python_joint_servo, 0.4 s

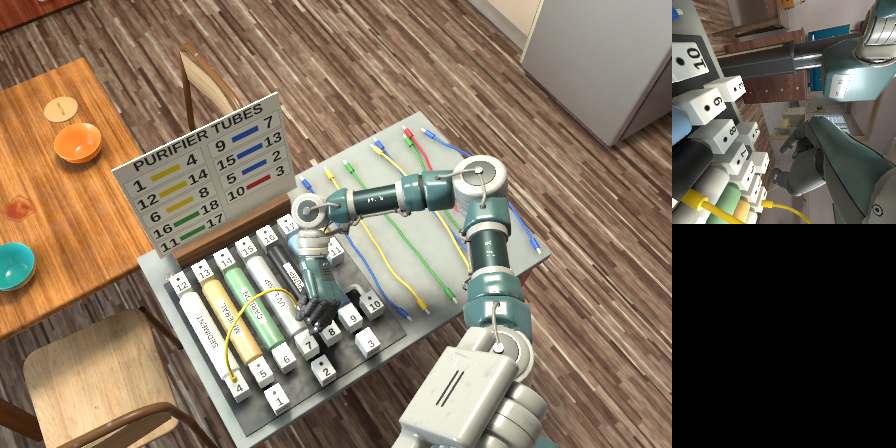R joints 77 67 -94 98 -35 82 27, 406 -166 935, 14 68 -72, -93 34 15, 13, tips 15 27 124, 15 67 125, 6 44 74, -10 40 66, -21 38 59. Torso joints 689. Base. Camera 132 190 2092, 25 -43 -87, -87 -49 -1
arm.servo_j([1.345, 1.166, -1.634, 1.712, -0.618, 1.427, 0.466])
arm.gripper.move(0.013)
arm.move_thumb(0.015, 0.027, 0.124)
arm.move_index(0.015, 0.067, 0.125)
arm.move_middle(0.006, 0.044, 0.074)
arm.move_ring(-0.010, 0.040, 0.066)
arm.move_little(-0.021, 0.038, 0.059)
torso.move(0.689)
base.move(0.000, 0.000, 0.000)

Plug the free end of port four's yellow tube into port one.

arm.servo_j([1.306, 1.215, -1.682, 1.548, -0.594, 1.354, 0.450])
arm.gripper.move(0.014)
arm.move_thumb(0.015, 0.026, 0.124)
arm.move_little(-0.021, 0.039, 0.060)
